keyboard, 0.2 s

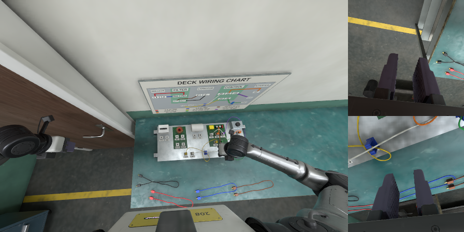R 280 699 40, -1 99 -14, 99 0 -12, 24. L -458 515 55, 0 100 0, 100 0 7, 24. Base. Head -4 69. Camera 852, 0 93 36, 100 0 0

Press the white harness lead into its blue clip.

R> a3 f7 w3 e9 x5
